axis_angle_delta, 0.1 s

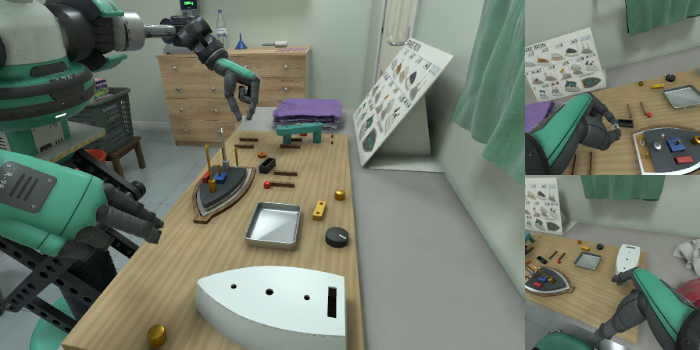R 419 -288 153, -17 57 -80, 98 2 -20, 96, tips 15 -9 124, 24 102 126, 7 103 125, -10 40 66, -21 39 60. L 472 130 149, 9 -36 -93, -97 -22 -1, 1, tips 15 -35 124, 16 -57 126, 7 -45 63, -10 -43 56, -22 -42 51. Base. Camera 669 -533 364, -21 85 -48, 98 21 -4

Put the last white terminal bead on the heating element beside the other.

right thumb: 0.0 0.0 0.0; index: 0.0 0.2 0.0; middle: 0.0 0.0 0.0; ring: 0.0 0.0 0.0; little: 0.0 0.0 0.0
left position: -3.0 -3.7 0.2; rotation: 0.00 0.32 -0.95 1.6; gripper: 0.0; thumb: 0.1 -1.1 -0.4; index: 0.2 1.2 -0.4; middle: 0.0 0.0 0.0; ring: 0.0 0.0 0.0; little: 0.0 0.0 0.0
base: 0.0 0.0 0.0
